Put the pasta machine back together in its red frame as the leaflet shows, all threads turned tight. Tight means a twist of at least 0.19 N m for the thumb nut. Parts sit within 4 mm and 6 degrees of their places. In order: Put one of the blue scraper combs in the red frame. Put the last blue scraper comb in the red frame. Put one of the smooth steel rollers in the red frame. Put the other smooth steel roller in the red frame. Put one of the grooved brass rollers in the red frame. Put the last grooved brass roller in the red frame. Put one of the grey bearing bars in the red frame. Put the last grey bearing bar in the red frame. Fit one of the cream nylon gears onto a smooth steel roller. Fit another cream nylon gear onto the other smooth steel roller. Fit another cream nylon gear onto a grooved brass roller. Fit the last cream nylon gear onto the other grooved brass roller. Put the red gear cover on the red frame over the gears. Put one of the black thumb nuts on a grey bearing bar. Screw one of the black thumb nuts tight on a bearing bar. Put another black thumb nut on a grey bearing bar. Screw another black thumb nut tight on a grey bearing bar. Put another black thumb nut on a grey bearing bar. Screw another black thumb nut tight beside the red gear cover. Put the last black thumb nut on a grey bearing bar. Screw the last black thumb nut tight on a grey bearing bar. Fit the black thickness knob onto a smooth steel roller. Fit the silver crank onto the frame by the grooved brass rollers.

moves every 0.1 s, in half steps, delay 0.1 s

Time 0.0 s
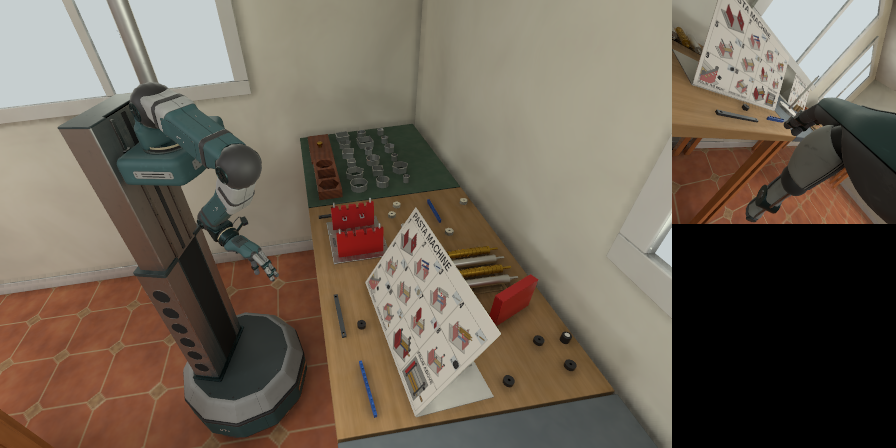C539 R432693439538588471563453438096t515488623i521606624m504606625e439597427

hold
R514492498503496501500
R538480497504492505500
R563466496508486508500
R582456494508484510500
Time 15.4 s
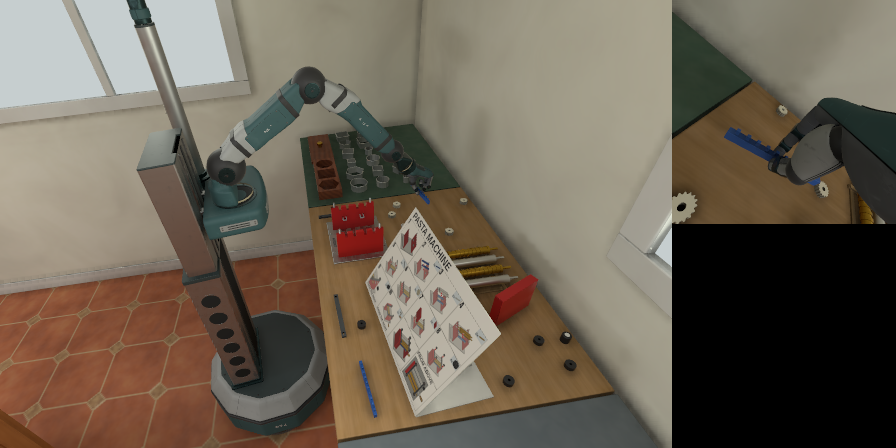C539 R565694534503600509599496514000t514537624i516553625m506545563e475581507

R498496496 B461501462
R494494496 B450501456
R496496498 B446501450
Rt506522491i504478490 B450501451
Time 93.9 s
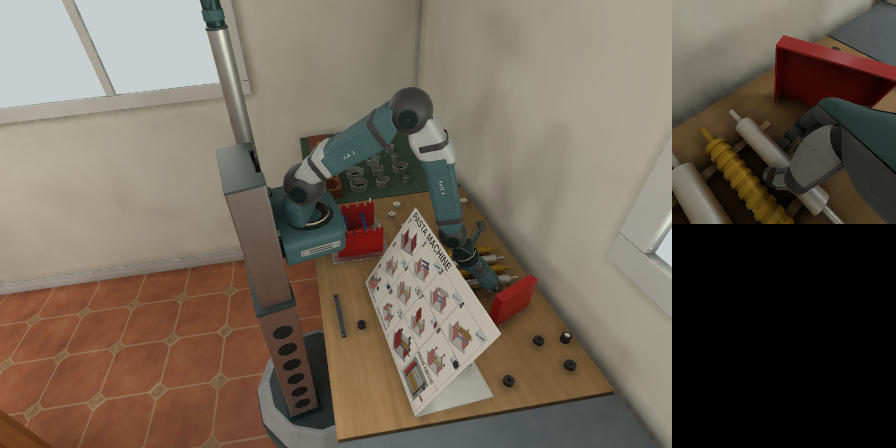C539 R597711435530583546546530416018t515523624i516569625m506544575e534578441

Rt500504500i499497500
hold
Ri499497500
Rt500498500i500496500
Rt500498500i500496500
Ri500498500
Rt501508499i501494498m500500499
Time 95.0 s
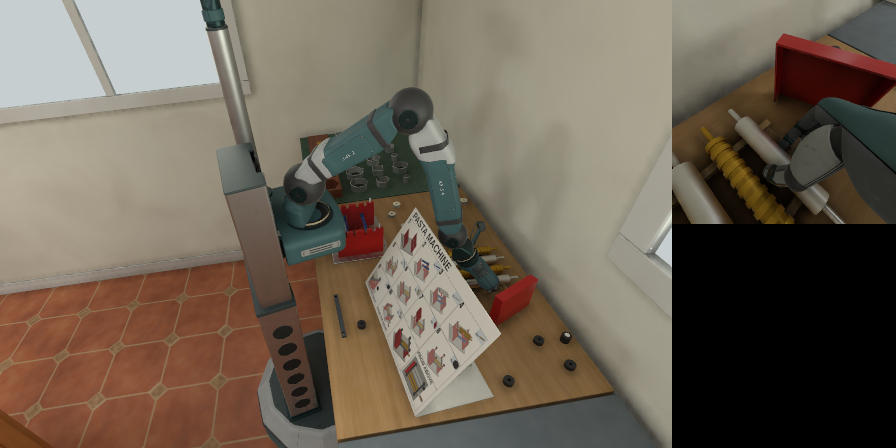C539 R597711435530583547545531416012t516527624i516565625m506544572e535578441

R502490498t500516495i502483494m500500497
R505478495t500519494i502481493m500500497
R507464491498500502500i503481493m500500497
R506456489m500500497
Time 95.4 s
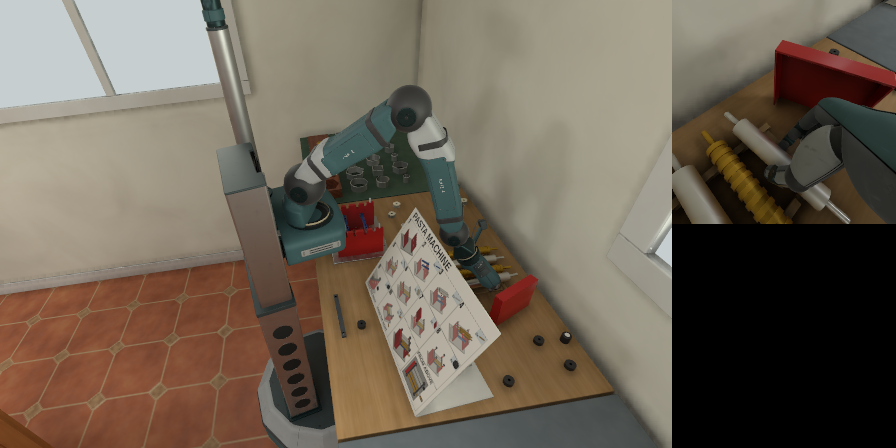C539 R597709434529584546545531416012t514527624i515564625m506544568e534577442

R506454489498498502500t504518495m500500497
R506458489498498502500
R505472493m500500497
hold
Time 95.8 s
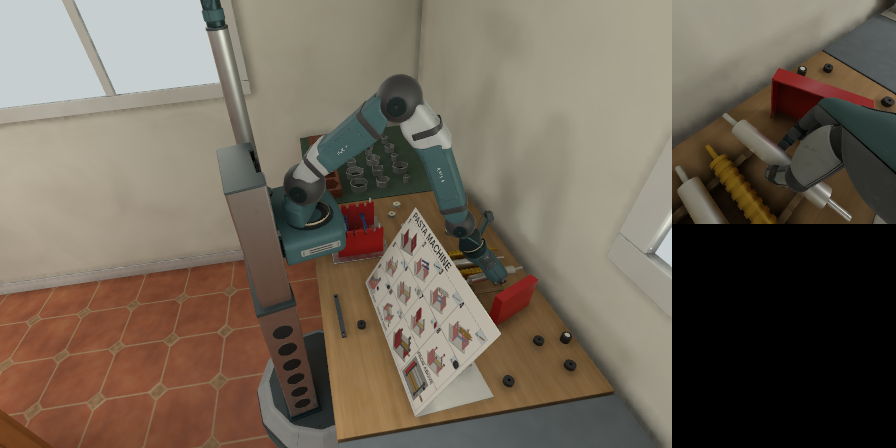C539 R599700432527585546545531416012t514527624i515564625m506544565e528571442

hold
hold
R500472500497496496500
R500444500493492495500
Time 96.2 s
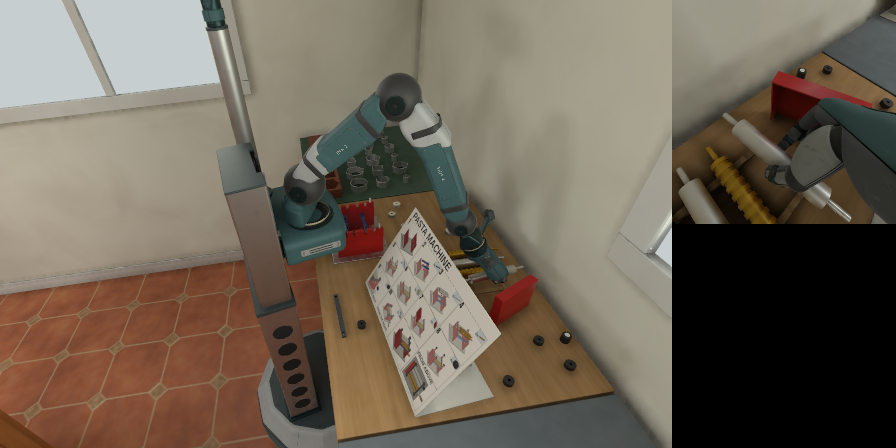C539 R599699432527585546546531416012t514527624i515564625m506544563e528571442

R498420500490490491500
R498408502488488490500
R500400502488486490500
R500398502486486490500
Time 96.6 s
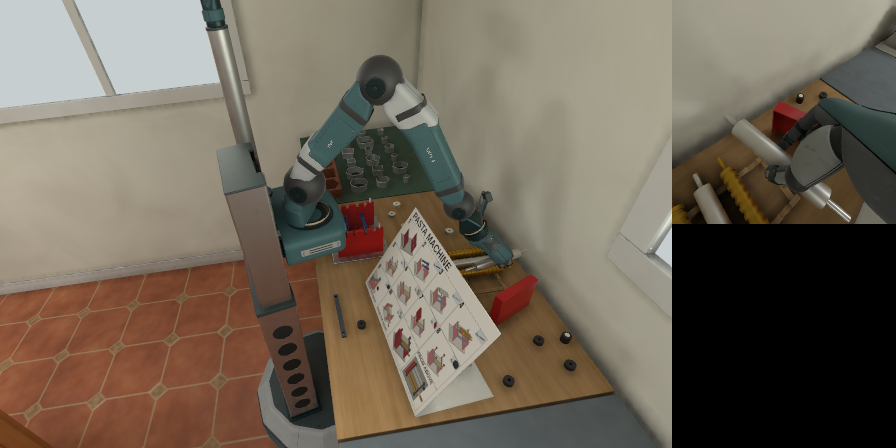C539 R599682431530586542554521418012t514527624i515564625m506544563e518562445

R499398504486486490500
R499396504486486490500
R501394504486486490500
R501396504484486490500
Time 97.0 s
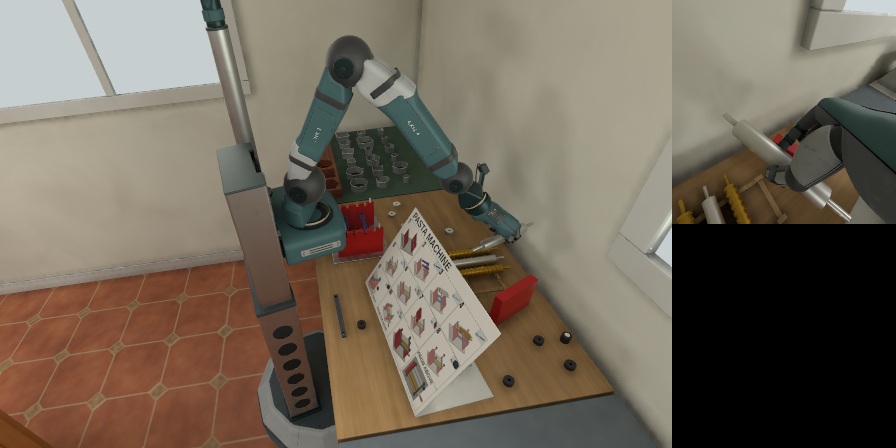C539 R599661431532588536563509423012t514527624i515564625m506544563e503553449

R501396504484486490500
R498402502484488490500t505518495i503482494m500501500
R500412502487490492500
R500426502489492494500
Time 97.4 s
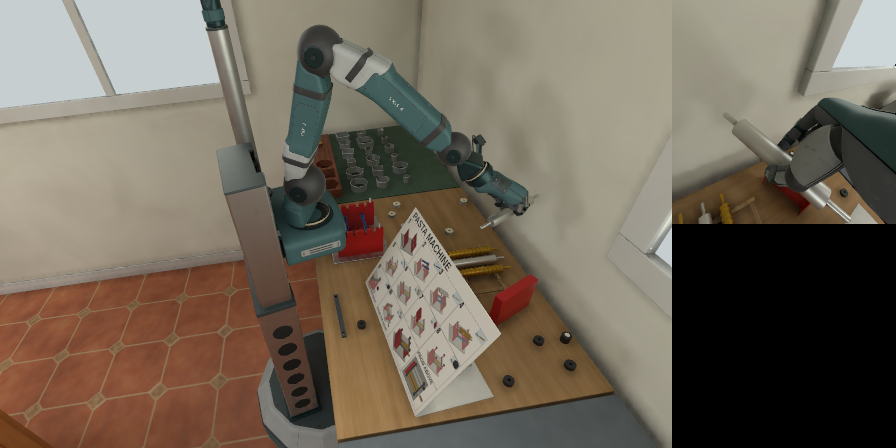C539 R598640431535589529570495429012t515527624i515564625m506544563e488547453

R500456502493494495500
R500484502498498498500
hold
hold
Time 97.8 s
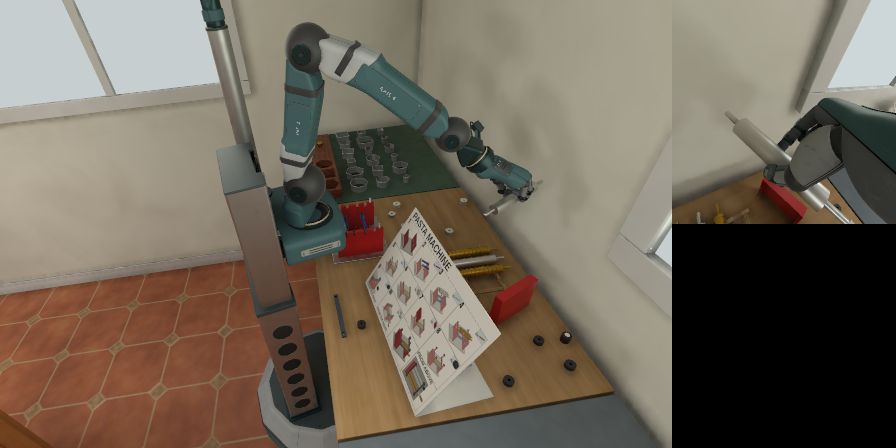C539 R599632432537589527572491432012t516527624i515564625m506545563e482546455

hold
B496500505
B489500515
B480500527
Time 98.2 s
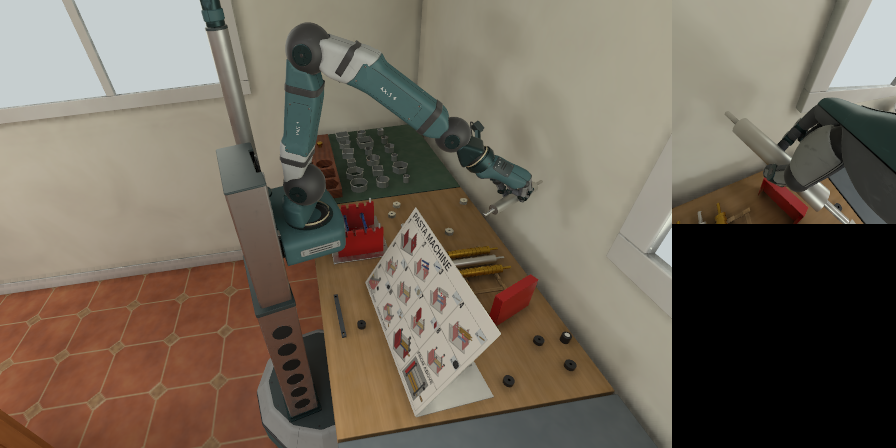C539 R598633433536589527573491433012t516527624i515564625m506545563e481546455

R494496501 B472499539
B465498550
R498498502 B458498558
B452497563
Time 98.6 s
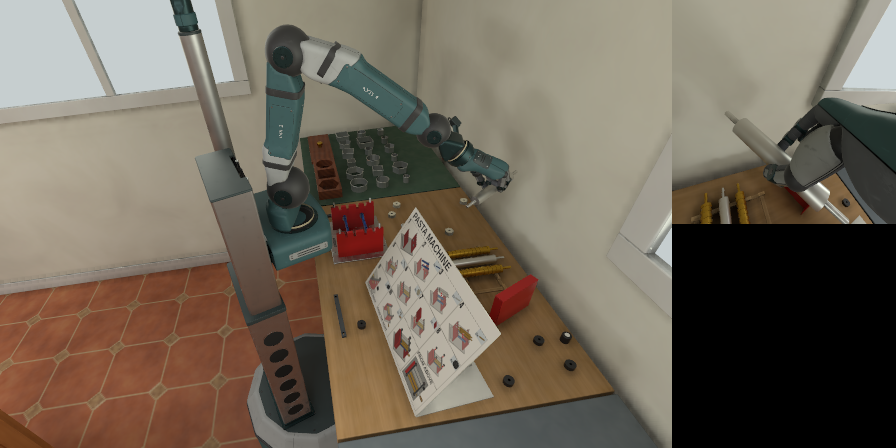C539 R588632446533589531581491442012t516527624i515564625m506545563e472546454

B447496571
B444496576
B441496578
R500498500 B439495581
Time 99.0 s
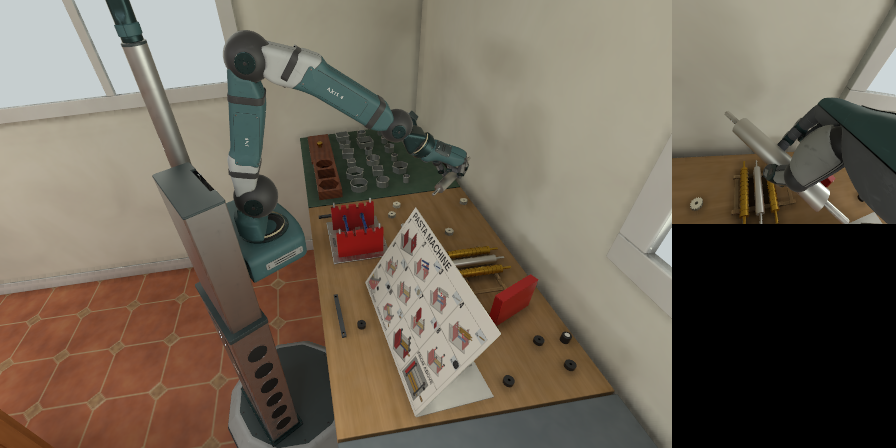C539 R566632464526589537591491460012t516527624i515564625m506545563e452546448

B438495583
Rt502519495 B439495580
R500498500500500500500 B441496576
B444496574
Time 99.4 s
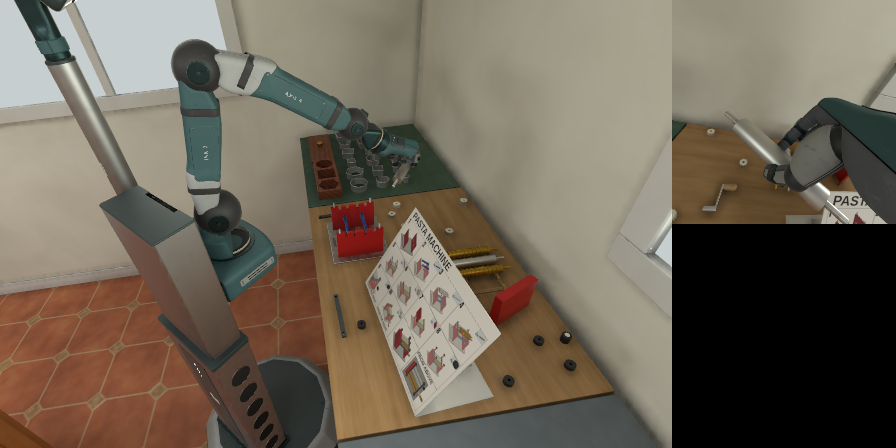C539 R537632479516589543598491483012t515527624i515564625m506545563e430546436

B449496568
R502500501 B454497562
B459497551
B466498543
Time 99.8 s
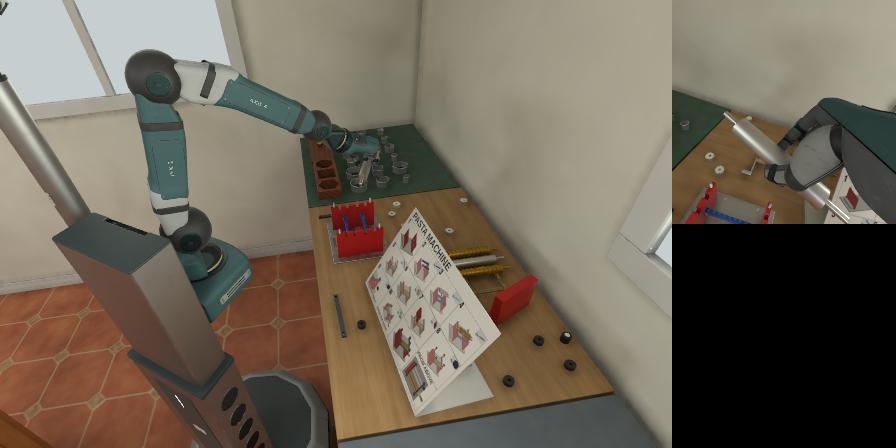C539 R511632486507589545600491502012t515527624i515564625m506545563e414546422

B474498534
R502498501 B482499523
R503500503 B490499512
R503500500
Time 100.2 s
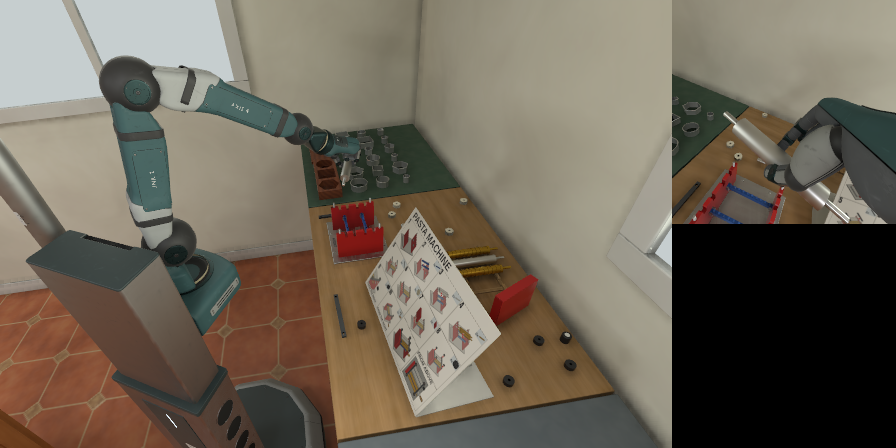C539 R499632487503589545599491511012t515527624i515564625m506545563e407546413

hold
hold
hold
hold
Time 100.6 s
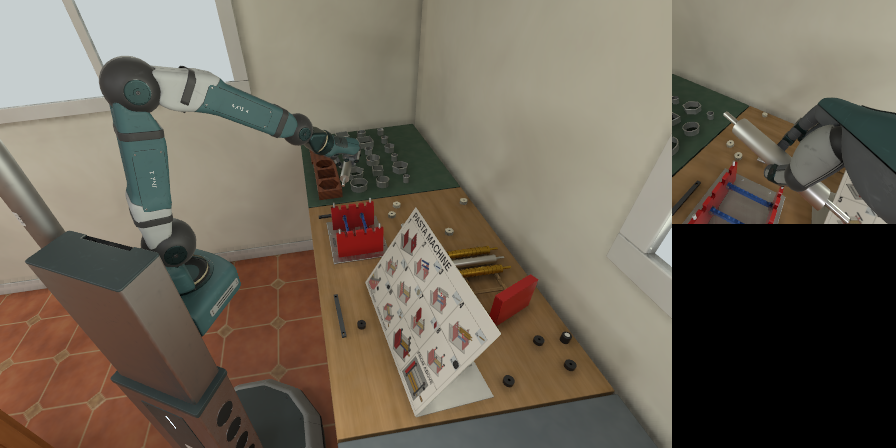C539 R499632487503589545599491511012t515527624i515564625m506545563e406546413

hold
hold
R505516504500496494500 B500500500
R511538509498494490500
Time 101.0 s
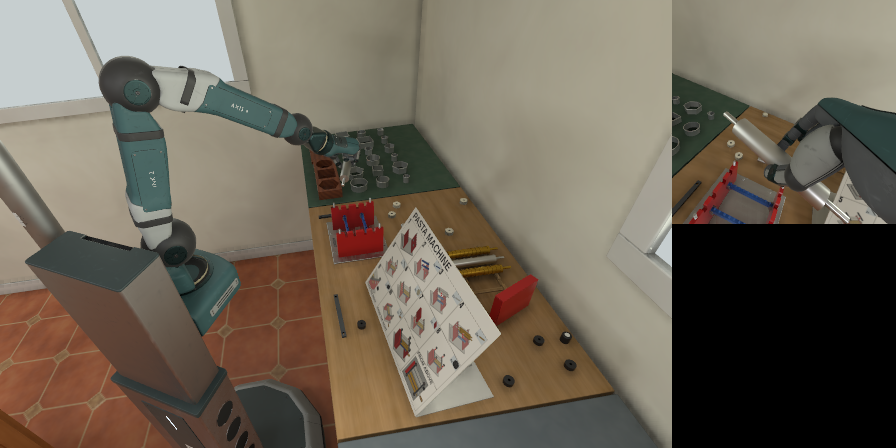C539 R499633487504589545599489512012t515527624i515564625m506545563e407546413

R517562514497490485500
R523578517497488479500
R526592519497488476500
R526598522497486473500
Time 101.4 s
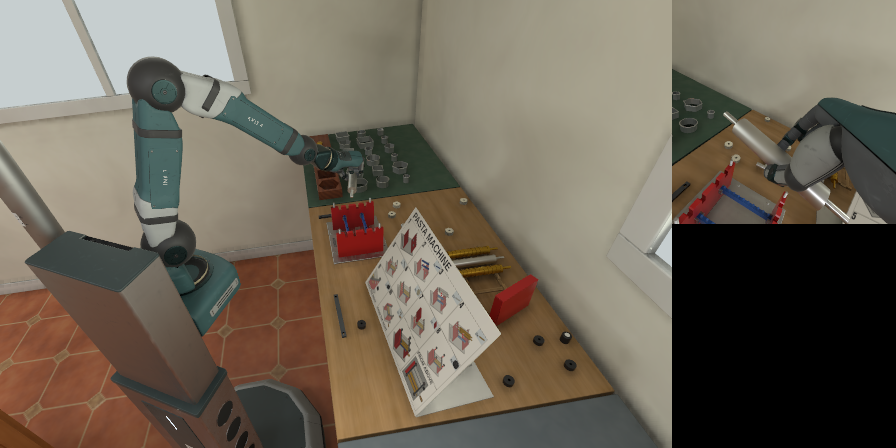C539 R503647490511589544596479519012t515527624i515564625m506545563e415549419

R526602522497486473500
R526602522495488472500
R526598522495488472500
R524592521495490475500
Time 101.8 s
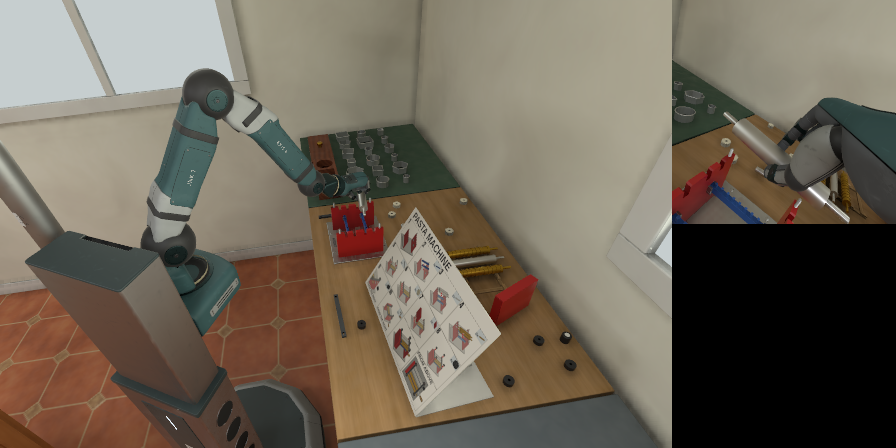C539 R509668495524587542588462529012t515527624i515564625m506545563e432558431

R520578517497492479500
R515558513497494482500
R508530507
R502510501
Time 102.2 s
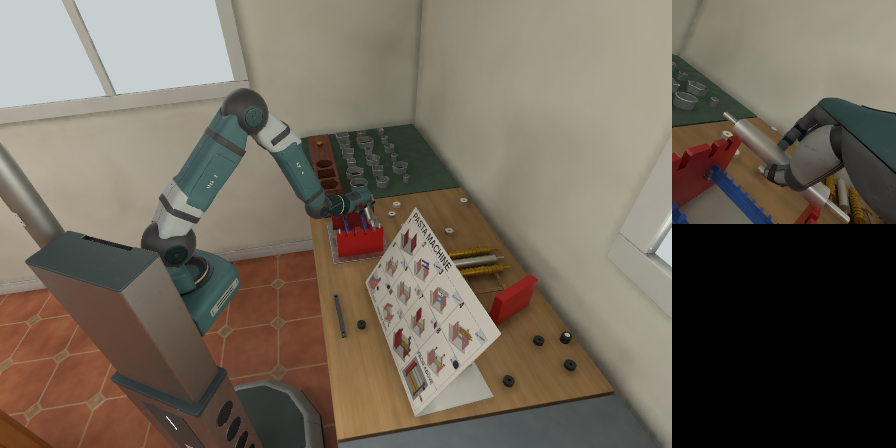C539 R514683498534584541580451535012t515527624i515564625m506545563e445572441

hold
hold
R500500500498498496500
R500504497499498492500
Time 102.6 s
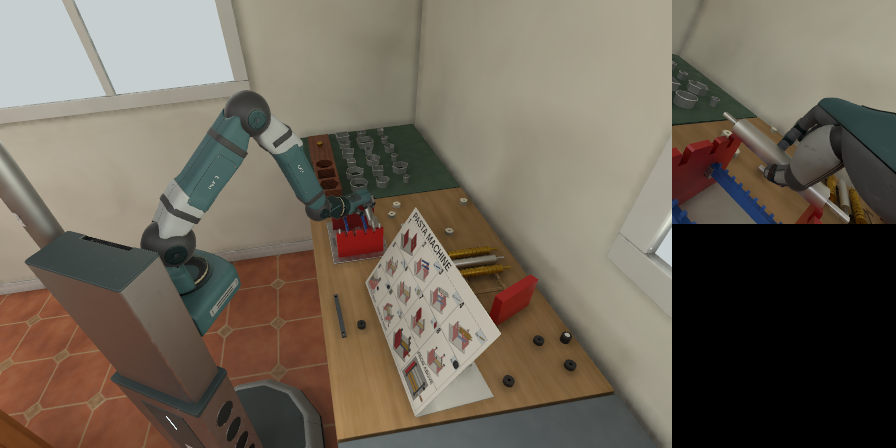C539 R514684498534584542579450535012t515527624i515564625m506545563e446573442

R498506496501498490500
R500506497499498492500
R500506497500498494500
R498508499
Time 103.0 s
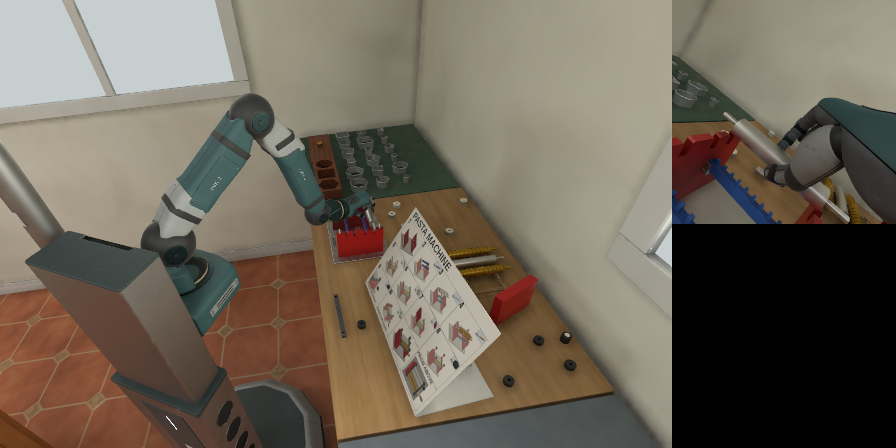C539 R514685498539582541575446537012t515527624i515564625m506545563e448575443

R499506502500500500500
R500504503
R500502500
R500502500
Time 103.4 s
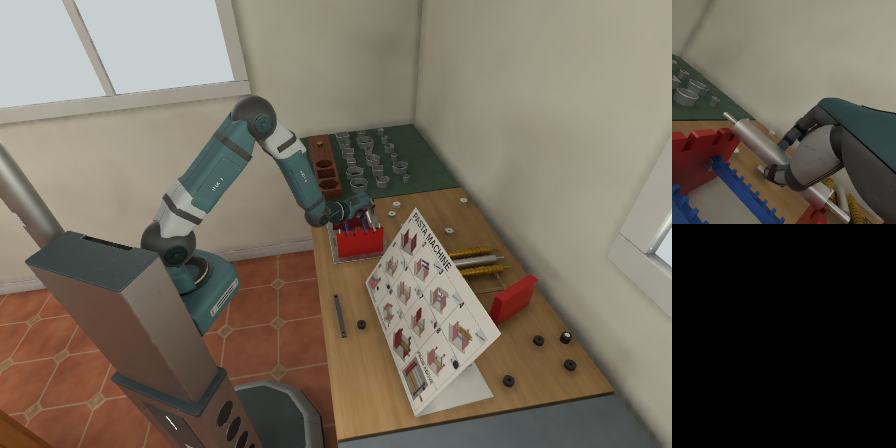C539 R514686498539582542575445537012t515527624i515564625m506545563e449577444

R500502500
R498502499
hold
hold
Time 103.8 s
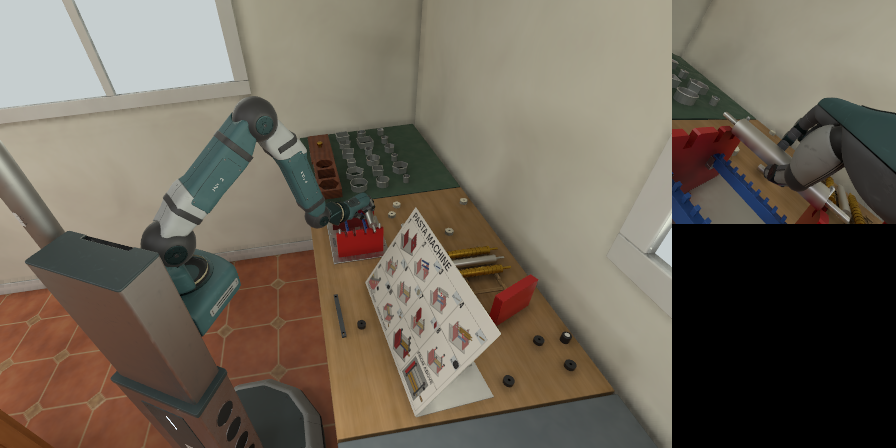C539 R514687498539582542575445537012t515527624i515564625m506545563e449578444

hold
R500508500
R500516500500500497500
R500518500
R500516500
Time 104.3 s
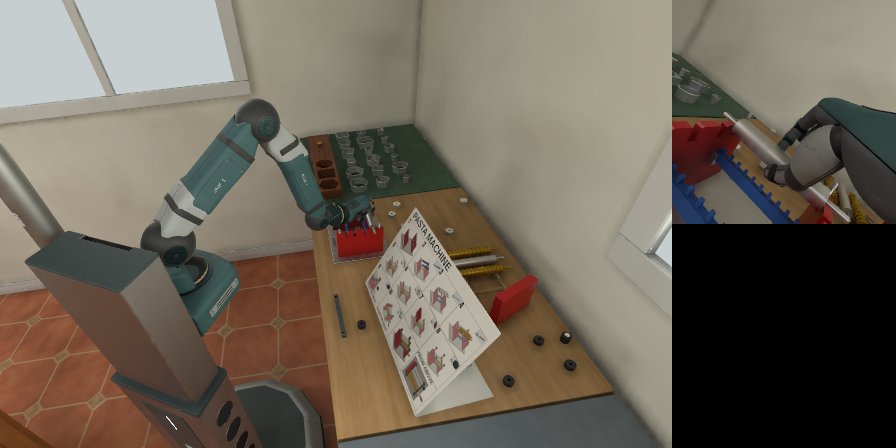C539 R514690498540582542574445537012t515527624i515564625m506545563e450579445

R498514499501500498500
R498512499
R500506500
hold
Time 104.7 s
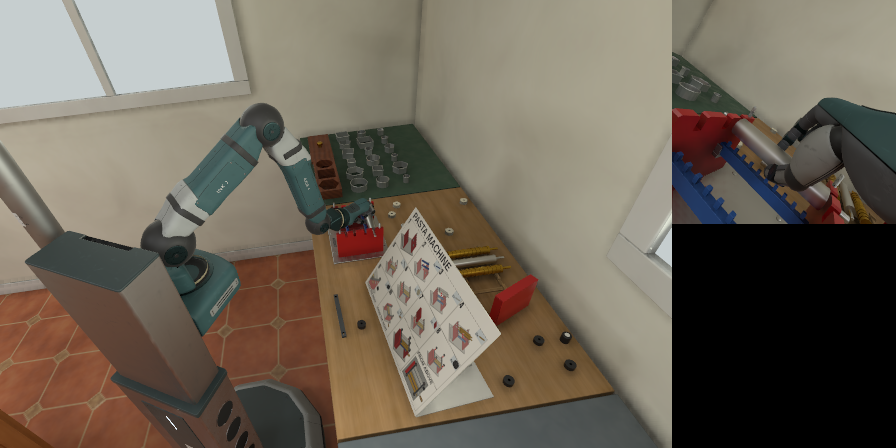C539 R514692498541581542574444537012t515528624i515564625m506545563e452582446

hold
R500504500t502509498i501491498
Rt500499500i500499500
Rt500497500i500502500
hold
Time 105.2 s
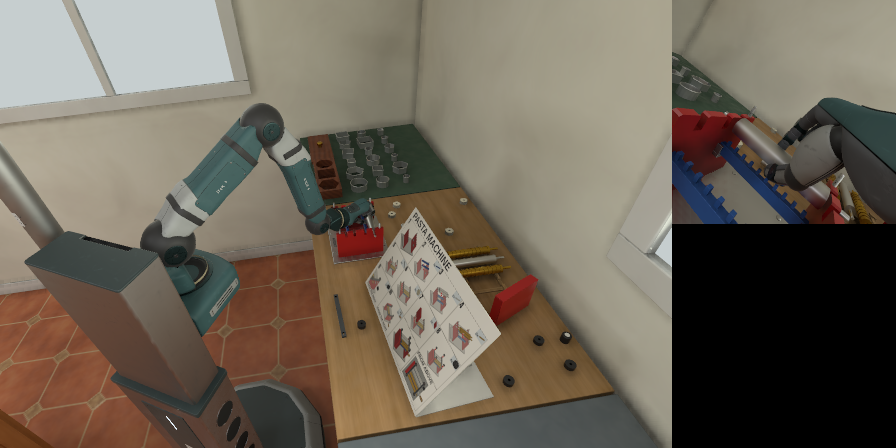C539 R514692498541581542574444537012t515528624i515566626m506545563e452582446

hold
hold
R494494498t500497501
R485478493t500496501
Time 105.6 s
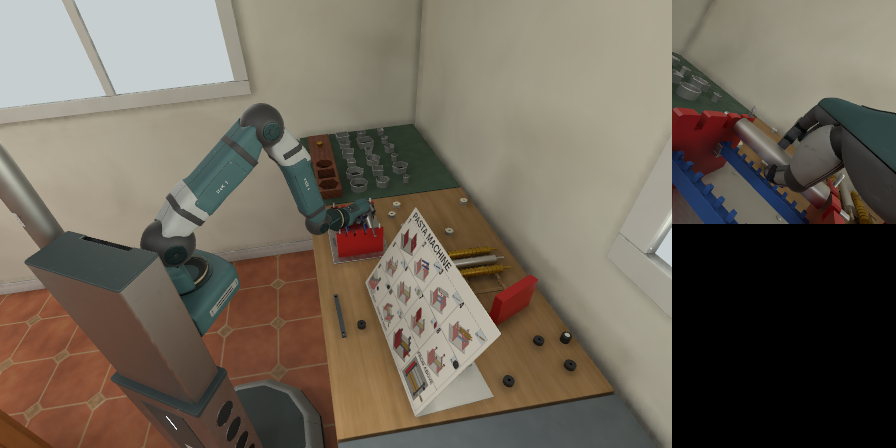C539 R514692498541581542574444537014t515527624i515567625m506545563e452582446

R485454490
R495430493t500499500i500501500m500499502
R525428495503506505500m500499506
R564442497508514515500t500501500m500498507
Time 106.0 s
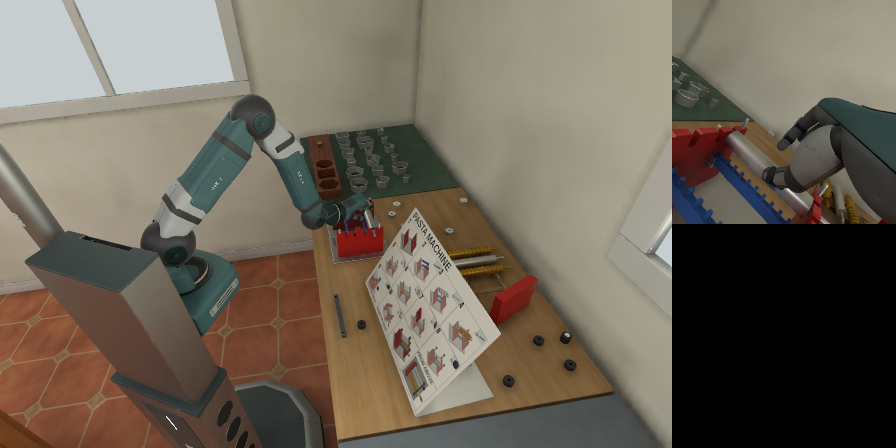C539 R512683496541581542574444537017t515524625i515567625m506545563e447575443

R595460494511518520500i500501500m500498505
R607478489513522522500m500499504
R609494483513522522500
R606510480511522520500m500500502
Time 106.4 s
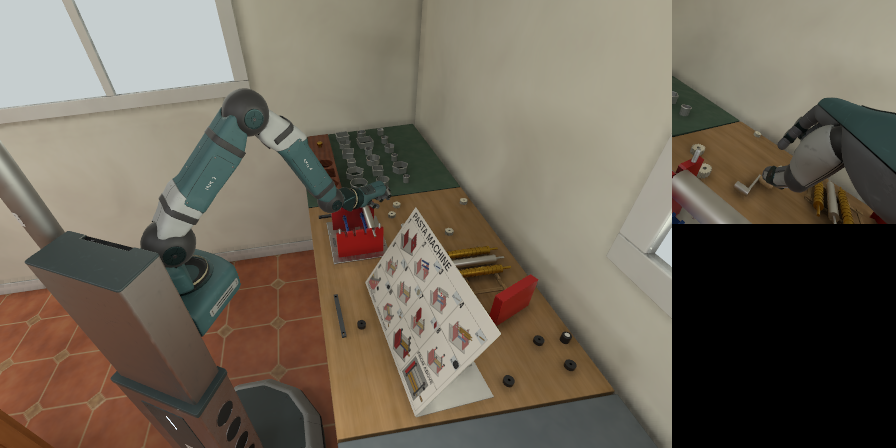C539 R531674495534583544586453521016t515525624i515569625m507542571e449573437

R599532480511520518500m500501502
R585558478510518513500
R568572479509514511500
R554572483506512508500m500501501
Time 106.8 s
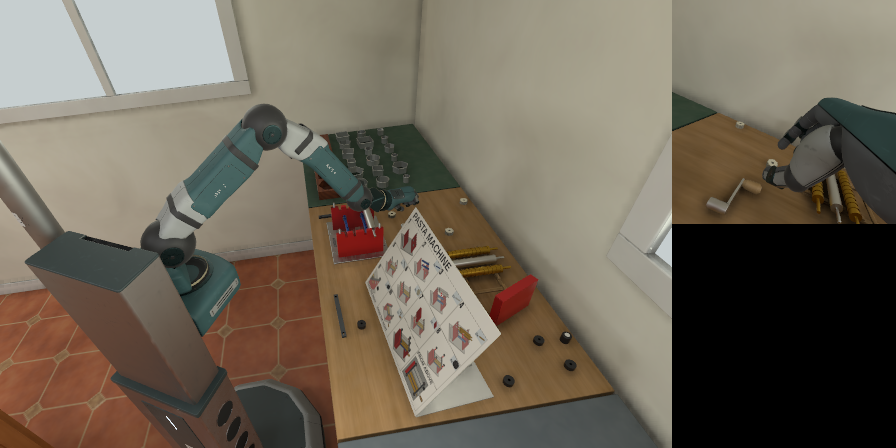C539 R548681492530584546592463508016t515525625i515569625m507543573e457581437

R536554486503508505500
R516528490
hold
hold
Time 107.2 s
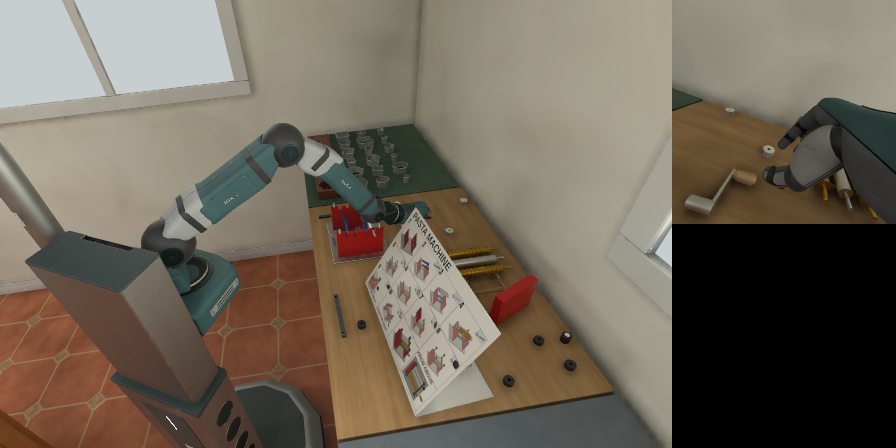C539 R556692490529584547594467501016t515525625i515569625m507543574e463591438

hold
hold
R500500500
B503500505
B509500513
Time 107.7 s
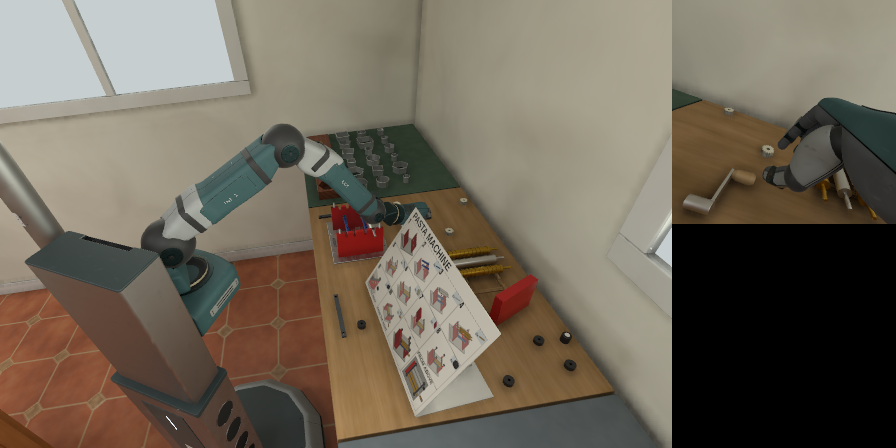C539 R556692490529584547594467501016t515525625i515569625m507544574e463591438

B517500525
R500502506500500500500 B524501535
B530501545
R499500501 B535502553
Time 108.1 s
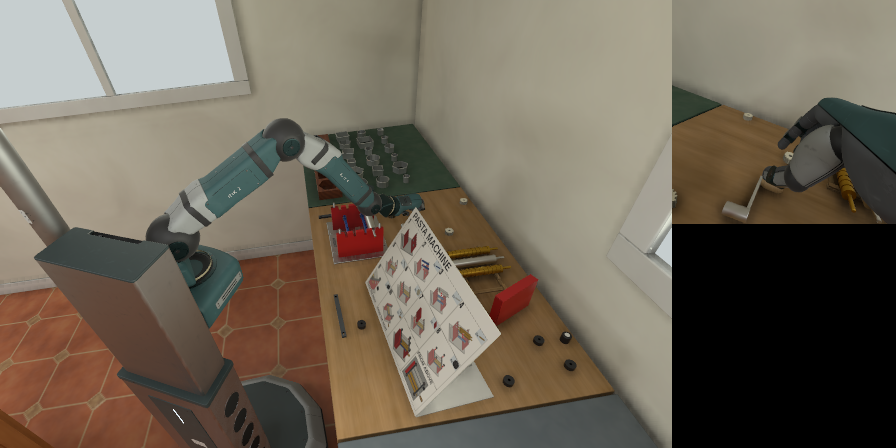C539 R550692510525583549594467508016t515525625i515569625m507544574e462592454

R499500501 B540502561
B545503567
B549503572
B553504577
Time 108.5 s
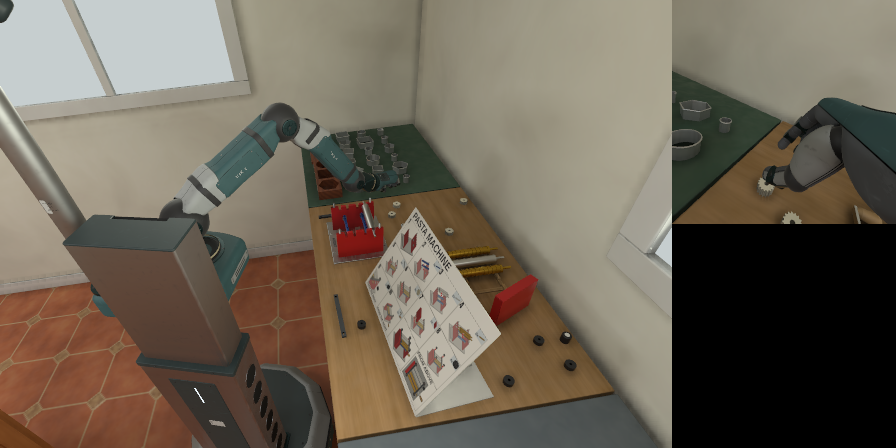C539 R534692548517583552591467523016t515525625i515569625m507544574e456592475

R498500501 B555504580
R498500501500500500500 B557505583
R498500501 B557505582
B557505582
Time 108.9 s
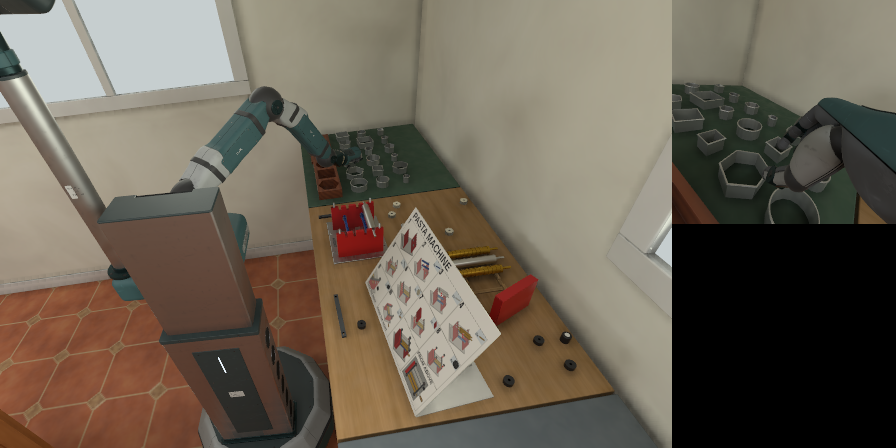C539 R499692600504583555584467544016t515525625i515569625m507544574e440592511

B555504579
B553504577
B550504573
B547504568
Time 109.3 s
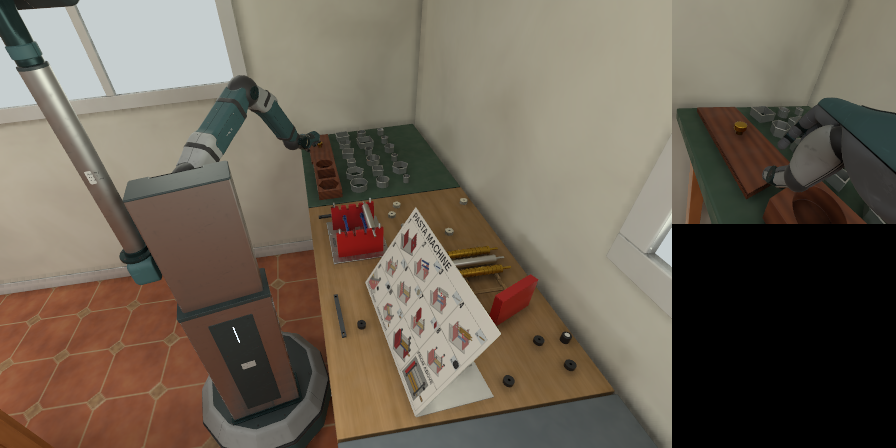C539 R453692643491583554571467562016t515525625i515569625m507544574e416592542

B543503561
B537502552
R502498498 B531502545
R502498498 B526502537
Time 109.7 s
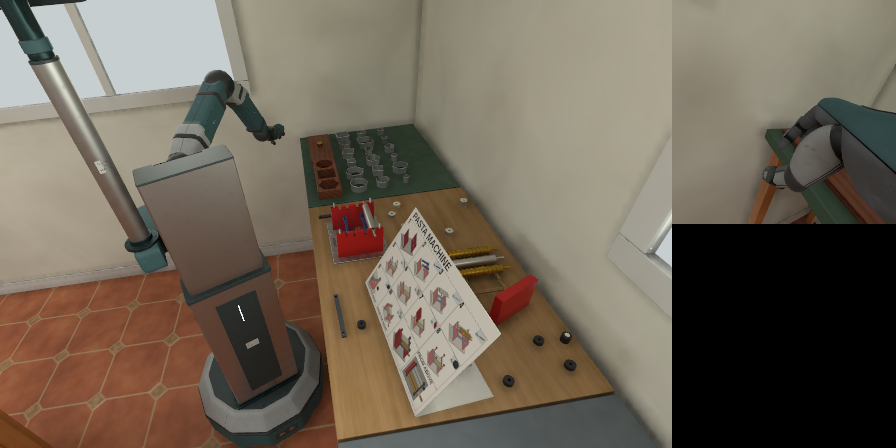C539 R410692668481584552558467574016t515525625i515569625m507544574e393592562

B519501527
R502500498 B512501516
R506498499
B502501501
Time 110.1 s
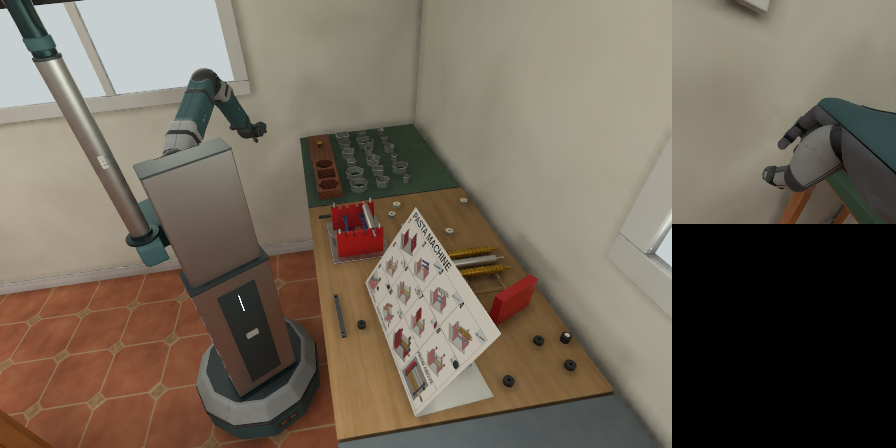C539 R389692677477584550552467579016t515525625i515569625m507544574e381592570

B501501494
B502501487
R498502500 B503501479
R500500498 B505501472
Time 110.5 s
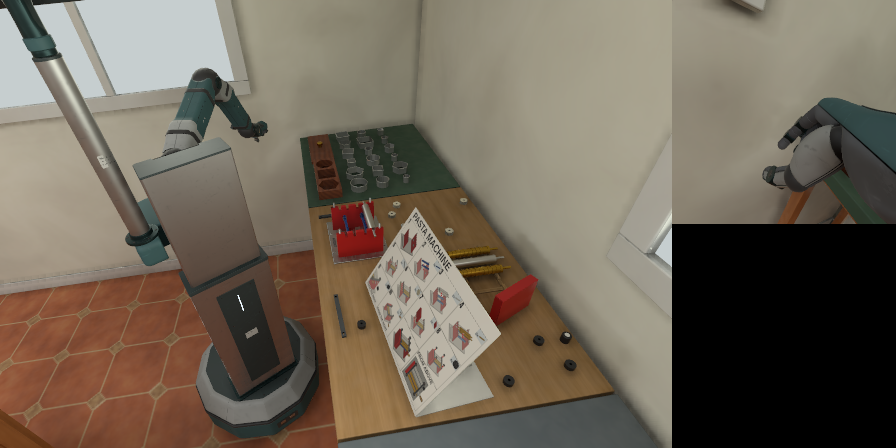C539 R393692677479583551554467578016t515525625i515569625m507544574e383592571

B506501465
R502500500500500500500 B507501458
B508500452
R502500500 B509500446
